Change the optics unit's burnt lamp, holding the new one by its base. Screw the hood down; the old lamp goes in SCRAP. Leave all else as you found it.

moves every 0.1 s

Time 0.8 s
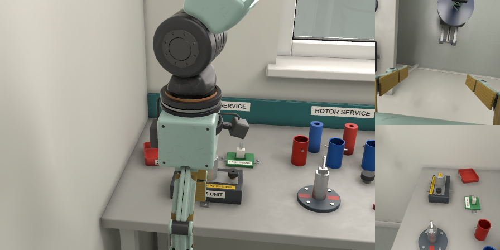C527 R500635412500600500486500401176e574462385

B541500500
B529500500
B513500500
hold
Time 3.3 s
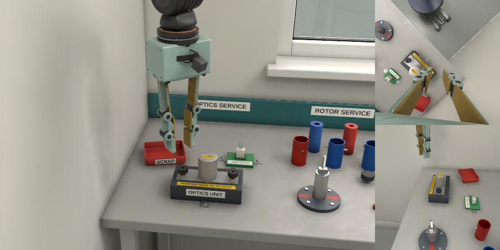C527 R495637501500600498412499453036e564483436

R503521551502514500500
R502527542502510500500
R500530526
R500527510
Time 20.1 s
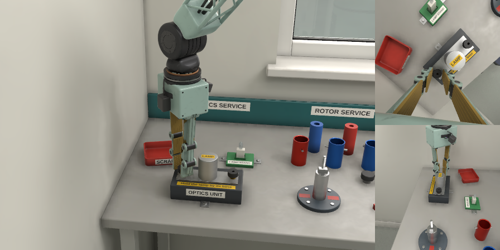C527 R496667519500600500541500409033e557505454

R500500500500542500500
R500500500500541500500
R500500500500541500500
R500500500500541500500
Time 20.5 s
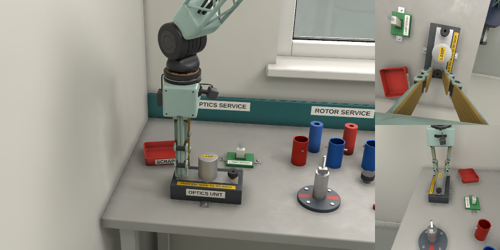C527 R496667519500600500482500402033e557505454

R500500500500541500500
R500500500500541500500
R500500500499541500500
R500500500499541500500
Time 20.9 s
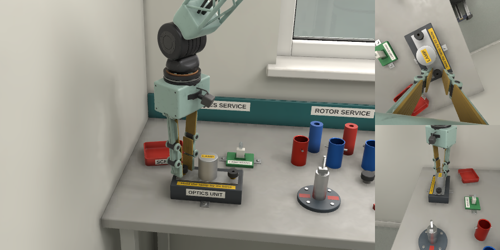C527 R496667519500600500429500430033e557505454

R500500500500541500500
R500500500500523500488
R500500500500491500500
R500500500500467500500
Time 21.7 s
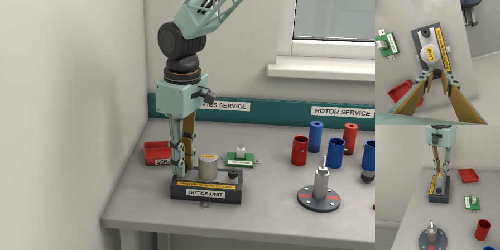C527 R496667519500600500455500411026e557505454

R500500500501459500500
R500500500501459500500
R500500500500459500500
R500500500500459500500
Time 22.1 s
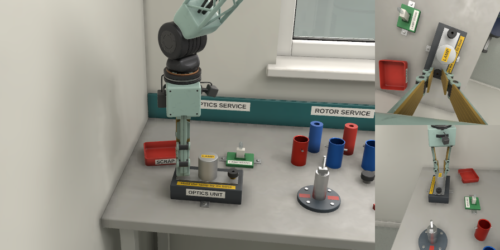C527 R496667519500600500513500401026e557505454

R500500500500458500500
R500500500500459500500
R500500500500459500500
R500500500500461500500
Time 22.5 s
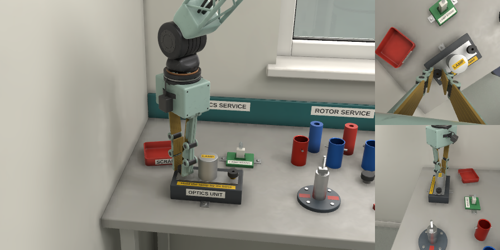C527 R496667519500600500567500426026e557505454

R500500500500475500500
hold
hold
hold
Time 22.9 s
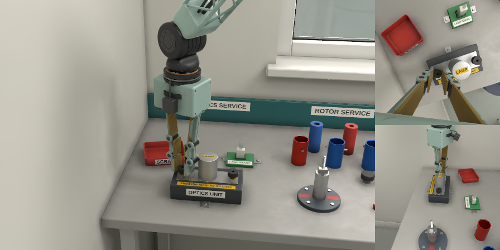C527 R496667519500600500582500443026e557505454

R500500500500517500510
R500500500500534500506
R500500500500541500500
R500500500500541500500
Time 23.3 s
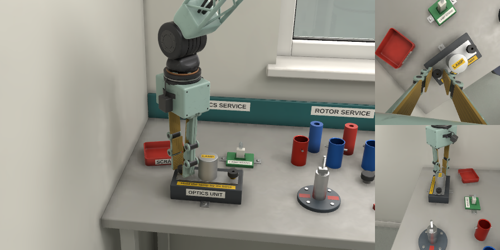C527 R496667519500600500554500416036e557505454

R500500500500541500500
R500500500500542500500
R500500500500542500500
R500500500500541500500
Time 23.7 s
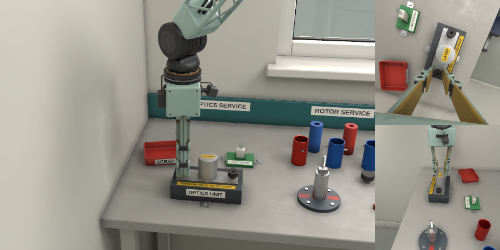C527 R496667519500600500504500400033e557505454

R500500500500541500500
R500500500500541500500
R500500500500541500500
R500500500500541500500
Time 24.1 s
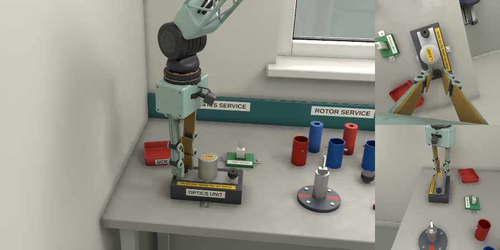C527 R496667519500600500440500420033e557505453

R500500500499541500500
R500500500499541500500
R500500500500523500489
R500500500500491500500
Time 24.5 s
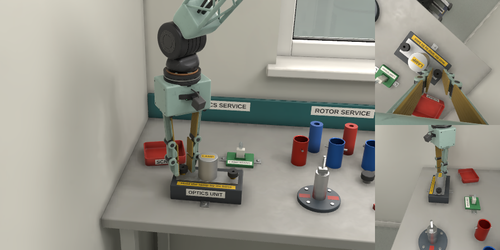C527 R496667519500600500409500460033e557505454

R500500500500467500500
R500500500500459500500
R500500500500458500500
R500500500500458500500
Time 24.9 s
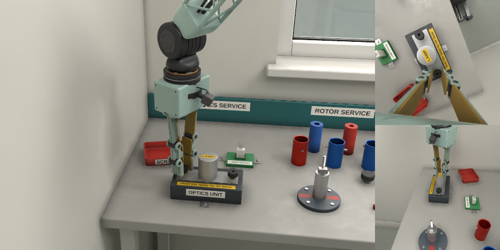C527 R496667519500600500435500424027e557505454

R500500500500458500492
R500500500500459500500
R500500500500459500500
R500500500500459500500
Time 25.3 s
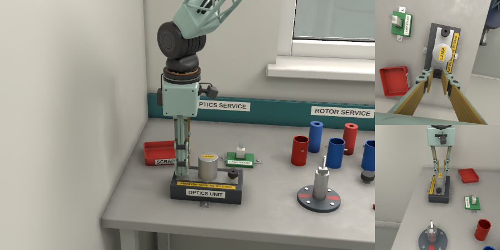C527 R496667519500600500498500400026e557505454

R500500500500459500500
R500500500500459500500
R500500500500458500500
R500500500500458500500
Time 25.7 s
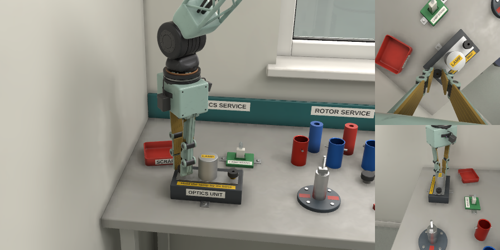C527 R496667519500600500556500417026e557505454

R500500500500465500510
R500500500500493500506
R500500500500523500500
R500500500500539500500
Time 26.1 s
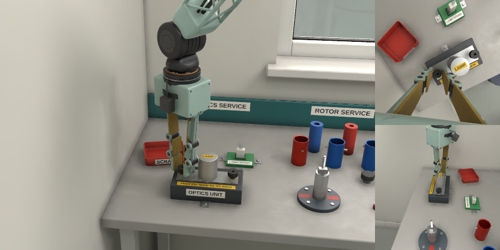C527 R496667519500600500567500425033e557505454

R500500500500542500500
R500500500500542500500
R500500500500541500500
R500500500500541500500
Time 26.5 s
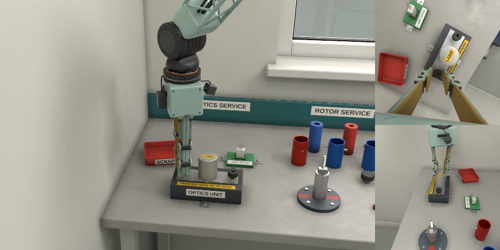C527 R496667519500600500512500401032e557505454

R500500500500541500500
R500500500500541500500
R500500500500541500500
R500500500500541500500
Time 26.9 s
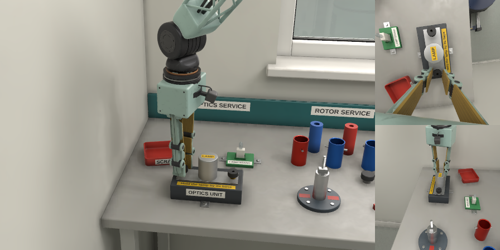C527 R496667519500600500453500412032e557505454

R500500500500541500500
R500500500500542500500
R500500500500542500500
R500500500500523500489
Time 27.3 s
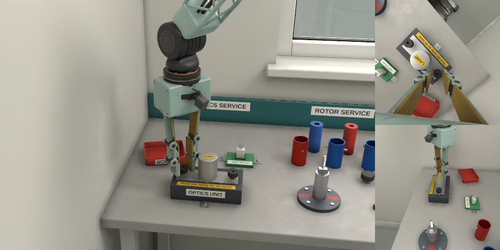C527 R496667519500600500415500448032e557505453

R500500500500491500500
R500500500500467500500
R500500500500458500500
R500500500500458500500
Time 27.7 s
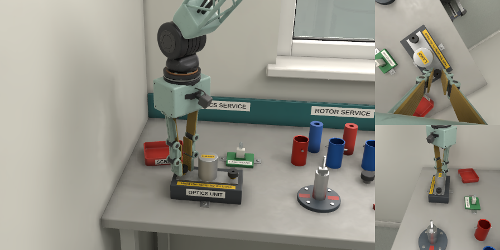C527 R496667519500600500430500429025e557505454

R500500500500459500500
R500500500500459500494
R500500500500458500500
R500500500500458500500
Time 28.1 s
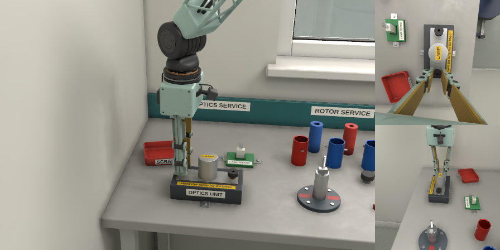C527 R496667519500600500476500403025e557505454

R500500500500459500500
R500500500500459500500
R500500500500459500500
R500500500500459500500
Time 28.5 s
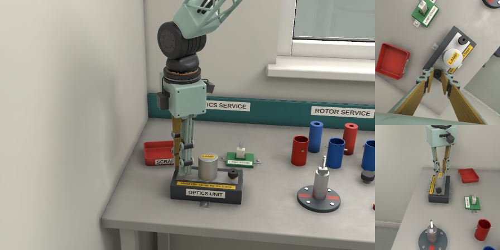C527 R496667519500600500542500409025e557505454

R500500500500459500500
R500500500500461500500
R500500500500475500500
hold
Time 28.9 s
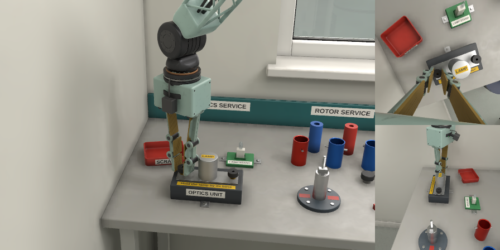C527 R496667519500600500582500442025e557505454

hold
hold
R500500500500517500510
R500500500500534500508
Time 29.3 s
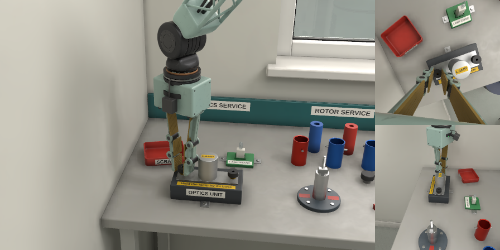C527 R496667519500600500577500436026e557505454

R500500500500541500500
R500500500500541500500
R500500500500541500500
R500500500500542500500
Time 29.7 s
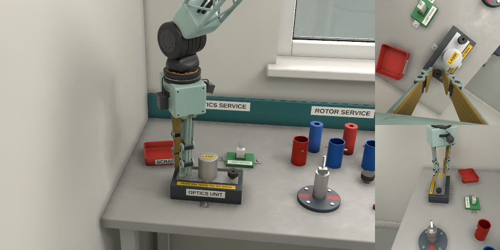C527 R496667519500600500527500404033e557505454

R500500500500541500500
R500500500500541500500
R500500500500541500500
R500500500500541500500
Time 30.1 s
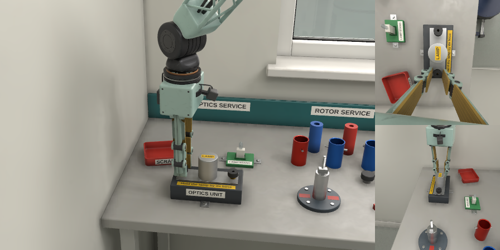C527 R496667519500600500467500406033e557505454

R500500500500541500500
R500500500500541500500
R500500500500541500500
R500500500500542500500
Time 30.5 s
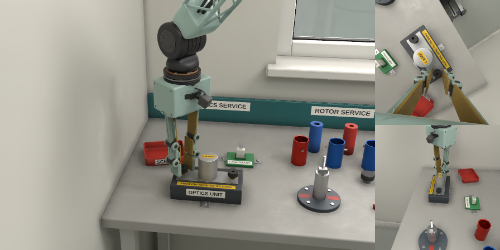C527 R496667519500600500419500441033e557505453

R500500500500523500488
R500500500500491500500
R500500500500467500500
R500500500500459500500
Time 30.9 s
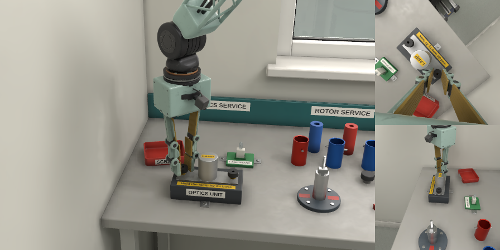C527 R496667519500600500415500447027e557505453

R500500500500458500500
R500500500500458500492
R500500500500458500500
R500500500500459500500
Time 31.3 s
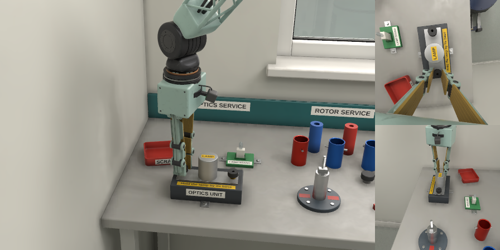C527 R496667519500600500469500405027e557505453

R500500500500459500500
R500500500500459500500
R500500500500459500500
R500500500500459500500
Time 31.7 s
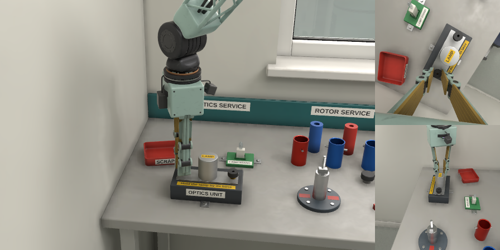C527 R496667519500600500528500404027e557505454

R500500500500458500500
R500500500500459500500
R500500500500464500510
R500500500500492500506
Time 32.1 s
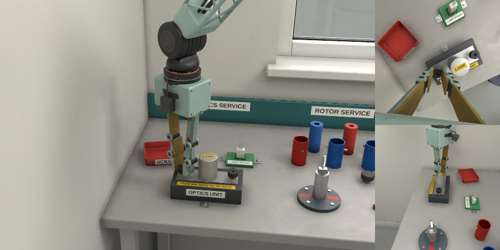C527 R496667519500600500576500435027e558505454

R500500500500523500500
R500500500500539500500
R500500500500542500500
R500500500500542500500
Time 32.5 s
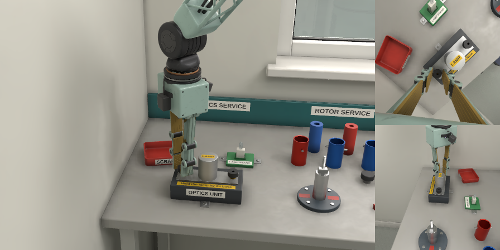C527 R496667519500600500541500409033e558505454

R500500500500542500500
R500500500500542500500
R500500500500541500500
R500500500500541500500
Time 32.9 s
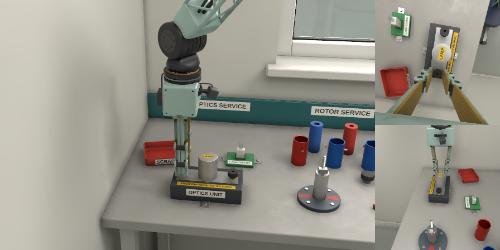C527 R496667519500600500481500402033e557505453

R500500500500541500500
R500500500500541500500
R500500500499541500500
R500500500499541500500
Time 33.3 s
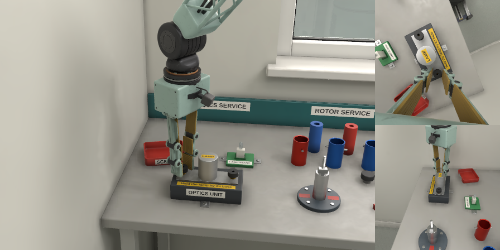C527 R496667519500600500429500430033e557505453

R500500500500541500500
R500500500500523500489
R500500500500491500500
R500500500500467500500
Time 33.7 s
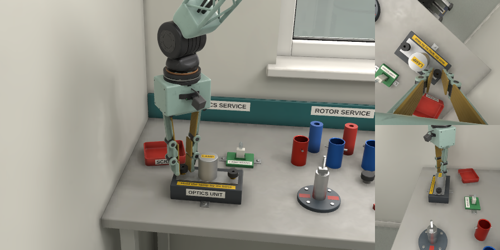C527 R496666519500600500409500458029e557505454

R500500500500459500500
R500500500500458500500
R500500500500458500494
R500500500500458500500
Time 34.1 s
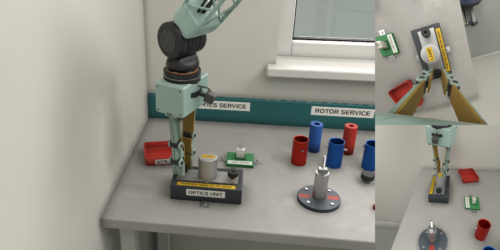C527 R496666519500600500455500411025e557505454

R500500500500459500500
R500500500500459500500
R500500500500459500500
R500500500500459500500
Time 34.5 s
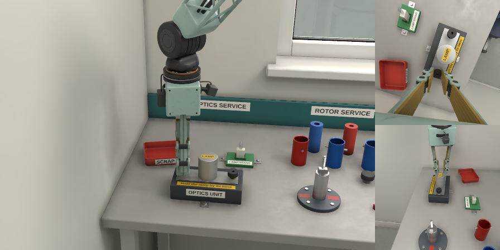C527 R496666519500600500513500401025e557505454

R500500500500459500500
R500500500500458500500
R500500500500458500500
R500500500500462500500
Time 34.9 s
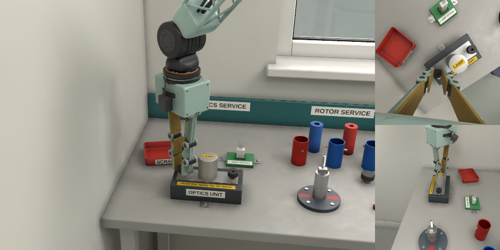C527 R496666519500600500568500427025e557505454

R500500500500476500500
hold
hold
hold
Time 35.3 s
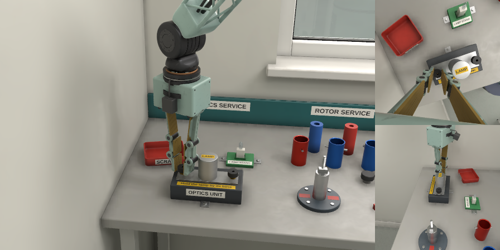C527 R496666519500600500582500443025e557505454

R500500500500517500510
R500500500500533500508
R500500500500541500500
R500500500500542500500
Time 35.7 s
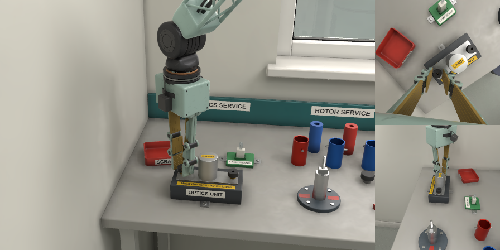C527 R496666519500600500554500416033e557505454

R500500500500542500500
R500500500500541500500
R500500500500541500500
R500500500500541500500
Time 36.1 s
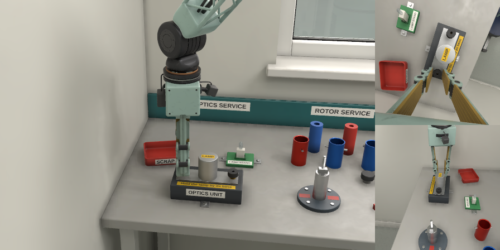C527 R496666519500600500496500400033e557505454

R500500500500541500500
R500500500500541500500
R500500500500541500500
R500500500500541500500
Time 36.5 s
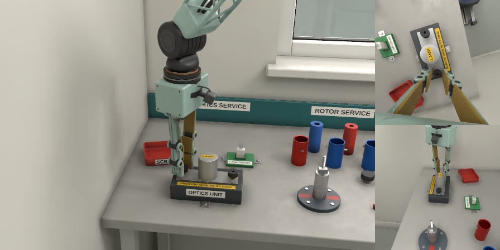C527 R496666519500600500440500420033e557505454

R500500500500541500500
R500500500500541500500
R500500500500523500488
R500500500500491500500
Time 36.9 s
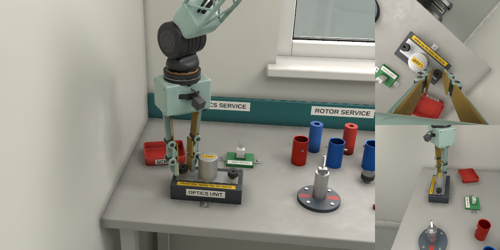C527 R496666519500600500409500460031e557505453

R500500500500467500500
R500500500500459500500
R500500500500458500500
R500500500500458500492
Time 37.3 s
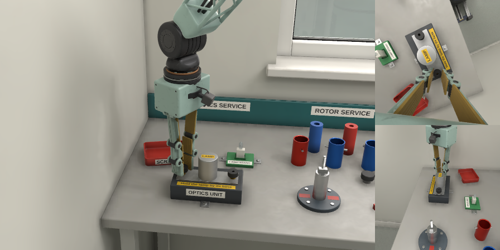C527 R496666519500600500442500419027e557505454

R500500500500459500500
R500500500500459500500
R499500500500459500500
R499500500500459500500
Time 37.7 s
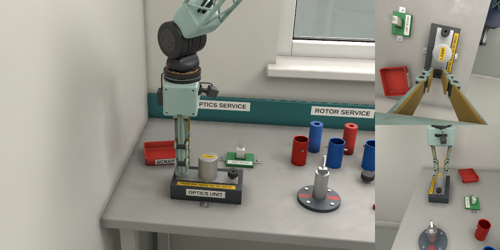C527 R496666519500600500491500400027e557505454

R500500500500458500500
R500500500500458500500
R500500500500459500500
R500500500500459500500
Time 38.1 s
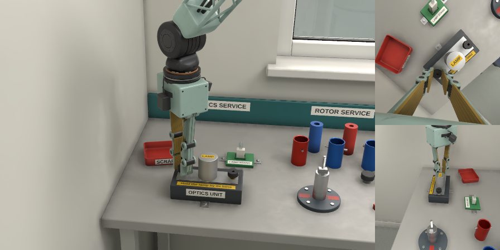C527 R496666519500600500556500417027e557505454

R500500500500464500510
R500500500500492500506
R500500500500523500500
R500500500500539500500
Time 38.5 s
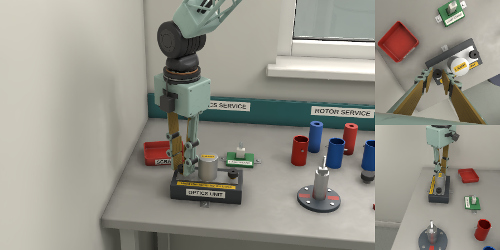C527 R496666519500600500567500426033e557505454

R500500500500542500500
R500500500500542500500
R500500500500542500500
R500500500500542500500
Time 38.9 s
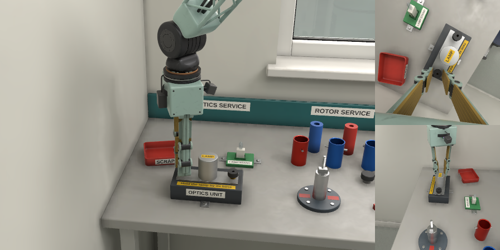C527 R496666519500600500512500401033e557505454

R500500500500541500500
R500500500500541500500
R500500500500541500500
R500500500500541500500
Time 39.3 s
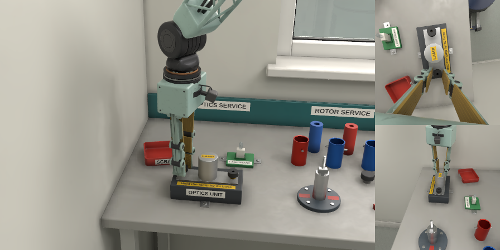C527 R496666519500600500453500412033e557505454

R500500500500541500500
R499500500500541500500
R499500500500541500500
R500500500500523500488
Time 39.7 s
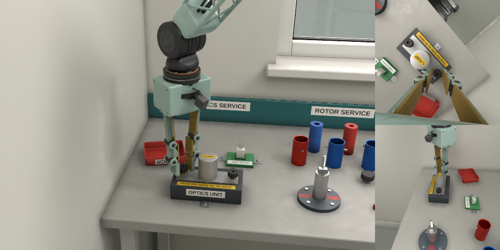C527 R496666519500600500415500448033e557505453

R501500500500491500500
R500500500500467500500
R500500500500459500500
R500500500500459500500
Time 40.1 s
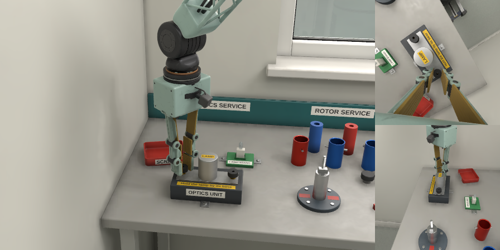C527 R496666519500600500425500434026e557505453

R500500500500459500500
R500500500500458500494
R500500500500458500500
R500500500500459500500
